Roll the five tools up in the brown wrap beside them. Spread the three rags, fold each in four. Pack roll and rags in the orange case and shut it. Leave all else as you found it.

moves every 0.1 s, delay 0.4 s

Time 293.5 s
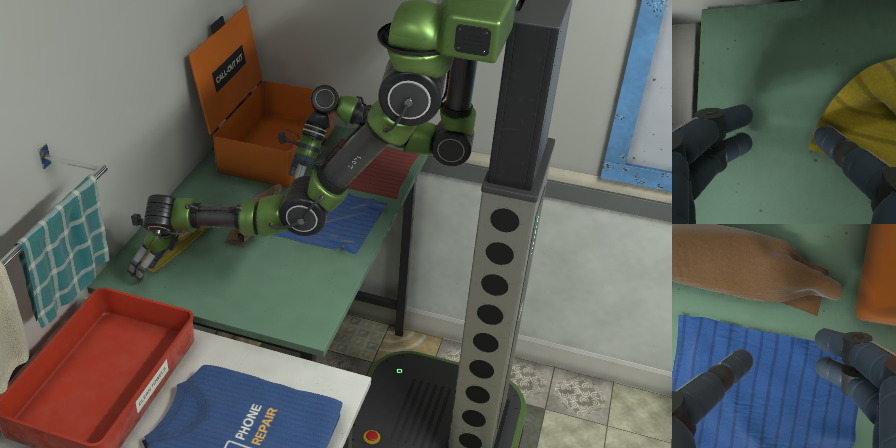C538 R478824724468594512511491599045t500468645i512530646m488530646e581788716 L388843653454589499539521590045t500531646i512469647m488469647e490772622

L502503478499498499500t500499500
L502503481499498499500
L502503485
L502503490499499499500
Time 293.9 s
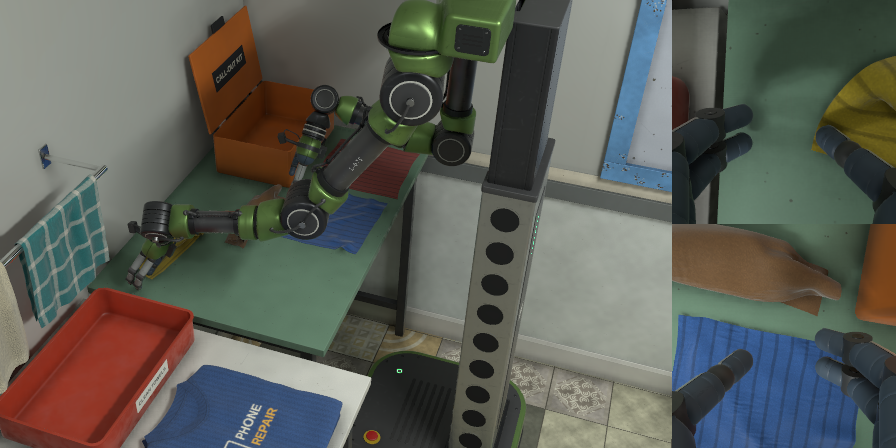C538 R478824724468594512511491599045t500468645i512530646m488530646e581788716 L388843645457590498537520591046t500533645i512469647m488469647e490772619

Lt500499501
Lt500498501
hold
hold
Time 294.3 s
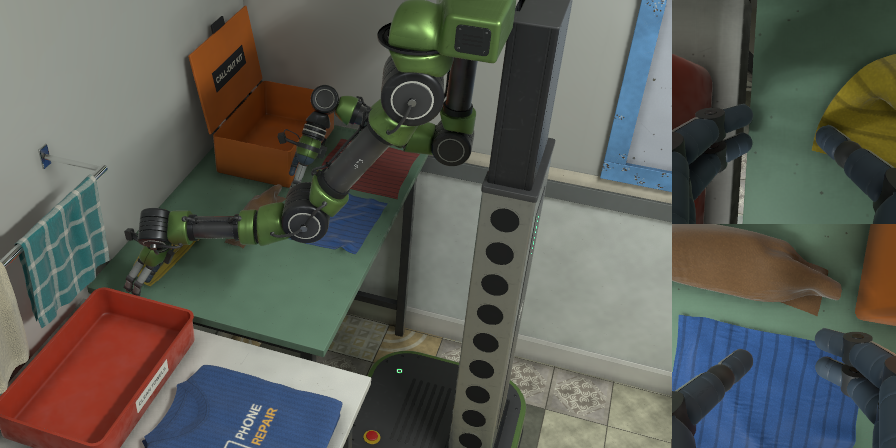C538 R478824724468594512511491599045t500468645i512530646m488530646e581788716 L388843639458591498536519592046t500532645i512469647m488469647e490772617

L505503497
L509503496
L515503494499500499500t500499500
L520503494
L522503493498500498500
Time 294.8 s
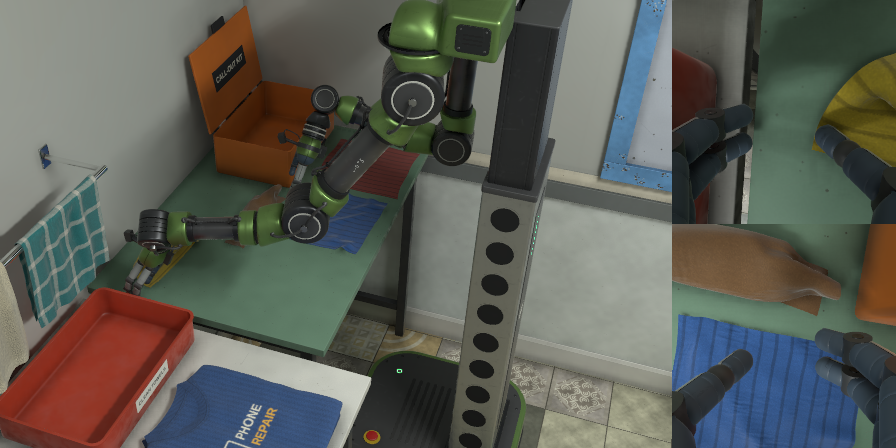C538 R478824724468594512511491599045t500468645i512530646m488530646e581788716 L388843639458591498535519592045t500532646i512469647m488469647e490772617

L523502494t500502500
L523502494498500498500t500503500
L523502494t500504500
L523502494499500498500t500504500
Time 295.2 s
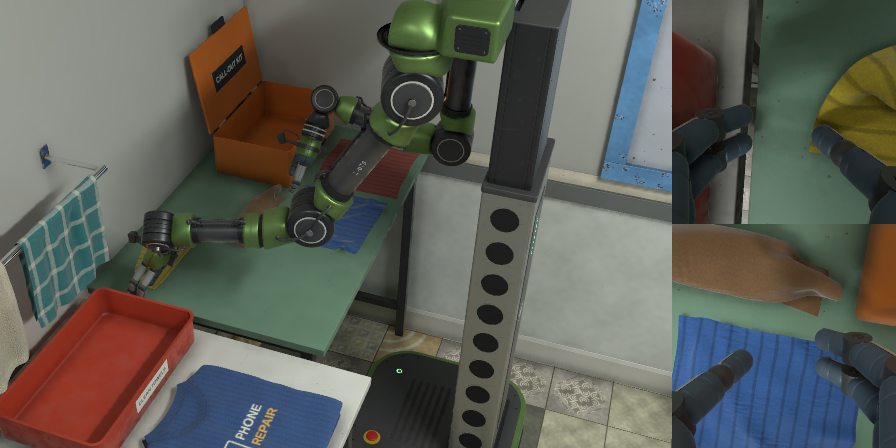C538 R478824724468594512510491599045t500468645i512530646m488530646e581788716 L392843638458591498535519592042t500529646i512469647m488469647e494775616

L523502493499500498500
L523502493t500504501
L522502493499501498500
L522502493
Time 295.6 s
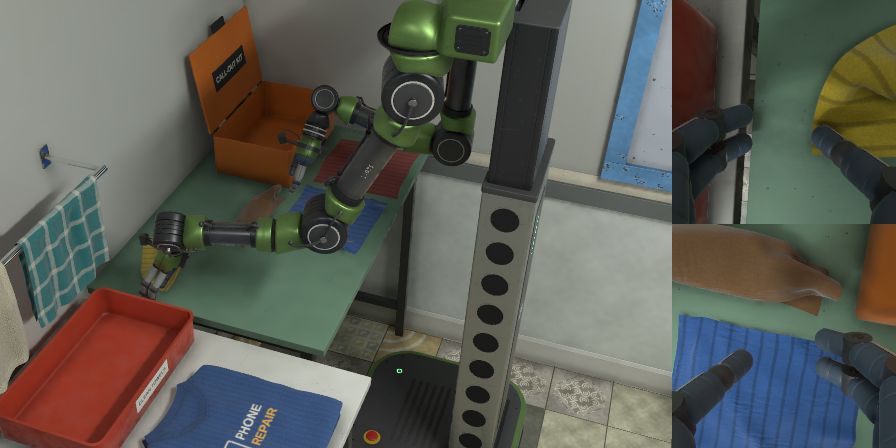C538 R478824724468594512510491599045t500468645i512530646m488530646e581788716 L399843636460591496535519591043t500529645i512469647m488469647e501778615

L522502492499500498500t500503501
L523503492498500498500
L523503492498500498500
L523503492498500498500
